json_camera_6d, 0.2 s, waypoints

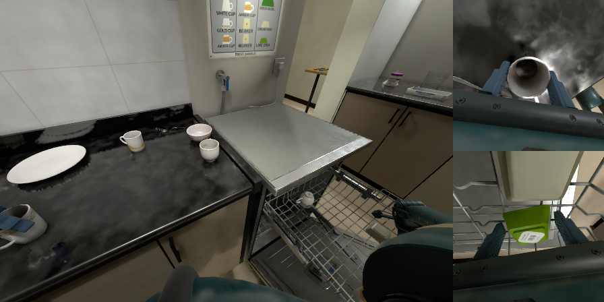R 687 388 579, 28 91 30, 72 -41 56, 81. L -451 146 321, 10 64 77, 93 22 -30, 61. Base. Head -14 37. Camera 1226, 0 -80 -60
{"right": {"position": [0.687, 0.388, 0.579], "rotation": [-0.638, -0.055, 0.768, 0.715, -0.411, 0.565], "gripper": 0.081}, "left": {"position": [-0.451, 0.146, 0.321], "rotation": [0.361, -0.740, 0.568, 0.927, 0.220, -0.303], "gripper": 0.061}, "base": [0.000, 0.000, 0.000], "head": [-0.245, 0.645]}

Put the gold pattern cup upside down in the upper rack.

{"right": {"position": [0.675, 0.342, 0.561], "rotation": [-0.638, -0.056, 0.768, 0.715, -0.414, 0.563], "gripper": 0.081}, "left": {"position": [-0.450, 0.121, 0.303], "rotation": [0.354, -0.745, 0.566, 0.929, 0.212, -0.303], "gripper": 0.055}, "base": [0.000, 0.000, 0.000], "head": [-0.242, 0.645]}
